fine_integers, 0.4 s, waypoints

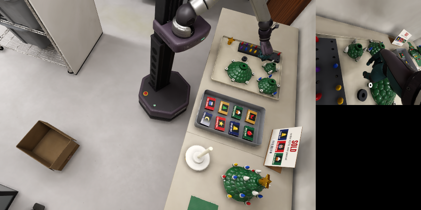R 432 436 923, 0 0 -100, 99 -13 0, 12, tips 15 28 124, 15 66 126, 7 43 74, -10 40 65, -22 40 59. Base. Camera 666 -672 1953, -31 28 -91, 58 81 5
43189,43594,92342,23639,20682,49,1164,1488,2792,12404,1528,6586,12555,669,4326,7405,-974,4047,6539,-2176,3983,5862,0,0,0

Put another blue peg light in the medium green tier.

31770,45133,90922,25929,17777,18,1129,1486,2803,12405,1462,6633,12549,664,4334,7433,-974,4046,6608,-2081,3884,5977,1,-17,0
